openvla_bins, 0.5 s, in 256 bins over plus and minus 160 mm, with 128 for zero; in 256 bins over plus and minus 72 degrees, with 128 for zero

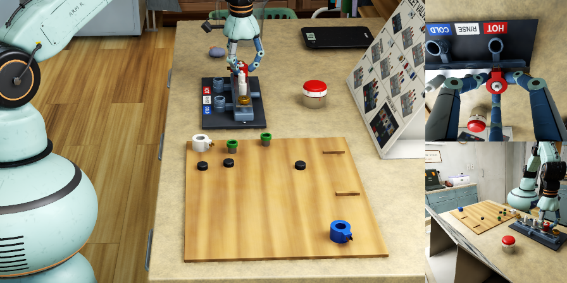R 76 -199 1855, 2 86 51, 51 -45 74, 32, tips 0 -24 146, 22 13 146, -20 12 146. Base. Camera 1697, -2 -87 -50

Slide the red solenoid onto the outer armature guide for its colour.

128 129 128 128 128 128 70 128 115 132 145 137 135 111 136 135 128 128 128
